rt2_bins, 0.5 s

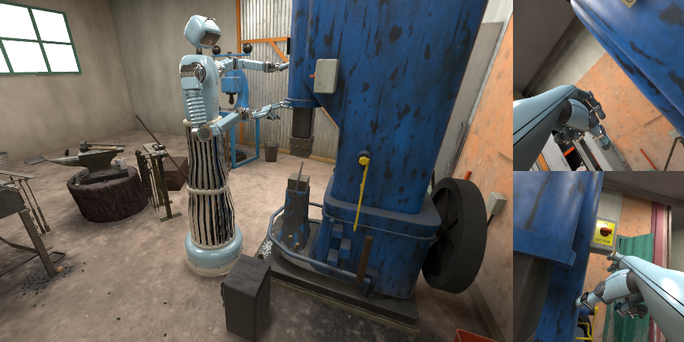R 497 -53 1202, 72 22 -66, 68 -43 60, 108, tips 41 68 127, 29 204 87, 6 199 112, -10 58 62, -22 57 57. L 630 377 1442, 62 -5 -78, -78 5 -62, 41, tips 16 -60 127, 26 -118 128, 7 -118 127, -10 -63 72, -21 -61 63. Camera 502 -1490 1481, -9 91 -40, 99 10 0

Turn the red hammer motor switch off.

0 129 128 163 128 128 128 0 128 128 128 128 128 128 128 128 128 128 128 128 128 128 128 128 127 163 128 128 128 159 128 128 128 128 128 128 128 128 128 128 128 128 128 128 128
